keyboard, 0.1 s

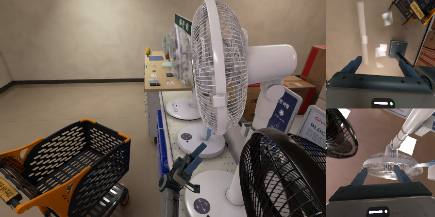R 134 457 479, 48 -87 -5, 35 14 92, 79. L -1176 291 283, 0 100 0, 100 0 8, 110. Camera 1873, 1 51 86, 100 -1 0

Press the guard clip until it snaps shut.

R> a7 f6 w3 z31
